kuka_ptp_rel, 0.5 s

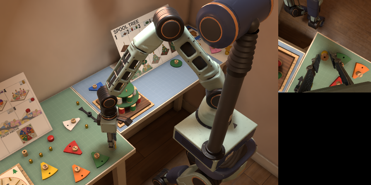R joints -41 32 17 116 -15 35 23, 273 355 45, -1 -1 -100, -71 70 0, 38. Torso joints 333. Base. Camera -401 780 1125, 54 -46 -70, -65 -76 0

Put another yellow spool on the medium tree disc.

PTP_REL {A1 0.79, A2 -2.59, A3 0.73, A4 0.36, A5 0.99, A6 1.63, A7 -0.42}
GRIP(22.4)
